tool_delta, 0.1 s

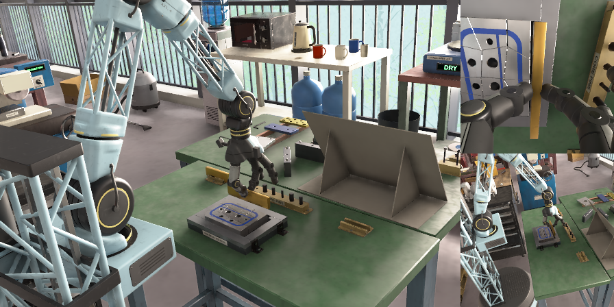R -8 663 1313, 3 100 3, 70 -4 71, 6, tips 0 -17 175, 30 95 176, 0 13 178, -30 95 176. Camera 767, -4 38 92, 100 9 0

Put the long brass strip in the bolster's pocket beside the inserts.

R500501498500500500494t500522489i500499500m500467481r500501500
